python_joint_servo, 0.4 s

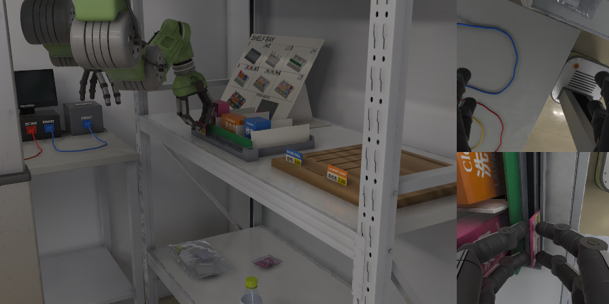R joints -53 3 53 51 27 -118 -90, 432 182 46, 27 1 -96, -96 -1 -27, 6, tips 18 -11 146, 18 11 146, -18 10 146, -18 -11 146. L joints 64 -35 89 55 55 -142 99, 238 525 81, 0 0 -100, 32 -95 0, 126, tips 18 74 147, 18 -74 147, -18 -74 147, -18 74 147. Torso joints 827. Base. Camera -166 -1137 359, 45 85 -27, 89 -46 -1
right.servo_j([-0.926, 0.045, 0.923, 0.886, 0.478, -2.057, -1.571])
right.gripper.move(0.006)
right.move_thumb(0.018, -0.011, 0.146)
right.move_index(0.018, 0.011, 0.146)
right.move_middle(-0.018, 0.010, 0.146)
right.move_ring(-0.018, -0.011, 0.146)
left.servo_j([1.125, -0.602, 1.552, 0.966, 0.968, -2.473, 1.732])
left.gripper.move(0.126)
left.move_thumb(0.018, 0.074, 0.147)
left.move_index(0.018, -0.074, 0.147)
left.move_middle(-0.018, -0.074, 0.147)
left.move_ring(-0.018, 0.074, 0.147)
torso.move(0.827)
base.move(0.000, 0.000, 0.000)

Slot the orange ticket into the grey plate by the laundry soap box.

right.servo_j([-0.912, 0.023, 1.055, 0.883, 0.579, -2.223, -1.510])
right.gripper.move(0.014)
right.move_thumb(0.018, -0.015, 0.146)
right.move_index(0.018, 0.014, 0.146)
right.move_middle(-0.018, 0.014, 0.146)
right.move_ring(-0.018, -0.014, 0.146)
left.servo_j([1.124, -0.603, 1.553, 0.967, 0.968, -2.473, 1.732])
